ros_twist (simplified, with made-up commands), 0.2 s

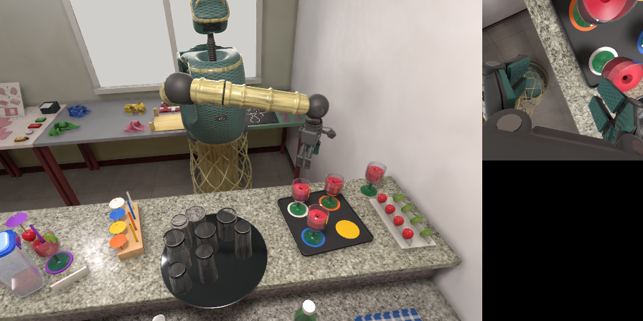R 695 266 1282, -1 0 -100, 72 -69 -1, 96. Base. Camera 1483 -189 1954, -77 17 -61, 24 97 -2

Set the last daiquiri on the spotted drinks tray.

twist: {linear: {x: 0.002, y: 0.006, z: -0.001}, angular: {x: 0.00, y: 0.00, z: 0.00}}
gripper: {position: 0.096}
cmd_vel: {linear: {x: 0.240, y: 0.009}, angular: {z: 0.38}}
